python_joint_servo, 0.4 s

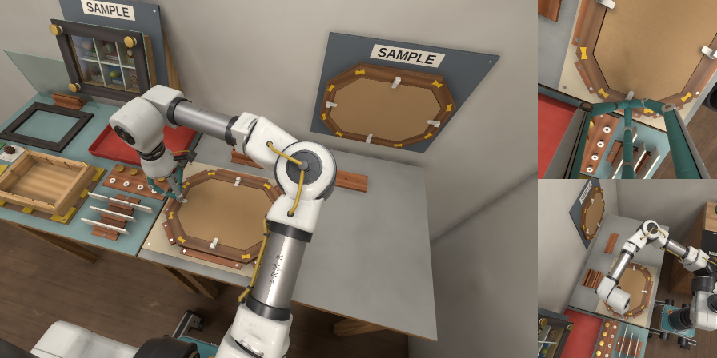R joints 128 10 -98 90 -67 87 84, 490 115 908, 0 0 -100, -99 12 0, 0, tips 0 -2 199, 4 4 199, -4 4 199. Torso joints 174. Base. Camera 186 -238 1583, 53 13 -84, 25 -97 1
arm.servo_j([2.227, 0.178, -1.712, 1.574, -1.167, 1.513, 1.475])
arm.gripper.move(0.000)
arm.move_thumb(0.000, -0.002, 0.199)
arm.move_index(0.004, 0.004, 0.199)
arm.move_middle(-0.004, 0.004, 0.199)
torso.move(0.174)
base.move(0.000, 0.000, 0.000)

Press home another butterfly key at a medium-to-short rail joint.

arm.servo_j([2.186, 0.154, -1.705, 1.431, -1.206, 1.554, 1.148])
arm.move_thumb(0.000, 0.001, 0.198)
arm.move_index(0.000, 0.000, 0.198)
arm.move_middle(-0.001, 0.001, 0.198)
